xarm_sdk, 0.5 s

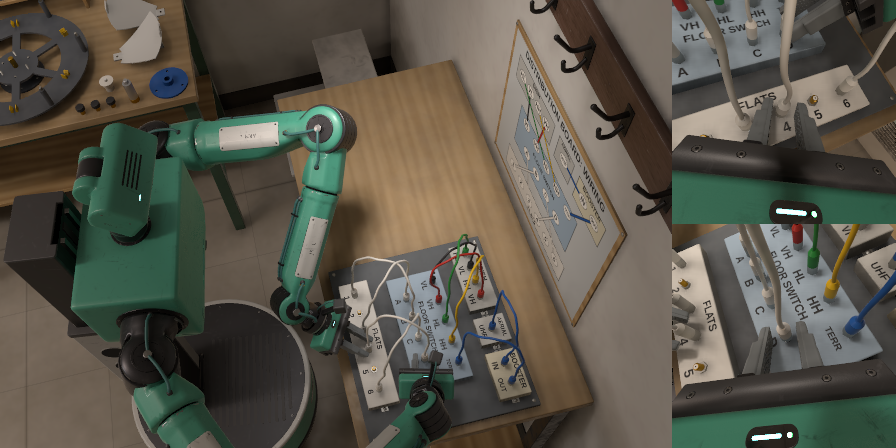R 605 -215 47, 9 75 -66, 99 -12 -1, 28. L 478 -169 52, 70 -27 -66, -37 -93 0, 26. Base. Camera 499 -709 1542, -3 50 -87, 99 -8 -9
right.set_servo_cartesian([605.0, -214.7, 47.1, -179.5, -48.9, 82.7])
right.set_gripper_position(215)
left.set_servo_cartesian([477.8, -168.9, 51.7, -179.7, -48.5, -21.8])
left.set_gripper_position(198)
base.move(0.0, 0.0, 0.0)

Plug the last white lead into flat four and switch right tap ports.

right.set_servo_cartesian([605.3, -221.2, 51.7, -179.4, -49.0, 82.6])
right.set_gripper_position(311)
left.set_servo_cartesian([465.6, -164.0, 64.1, -180.1, -49.0, -21.5])
left.set_gripper_position(310)
base.move(-0.1, -0.1, 0.0)
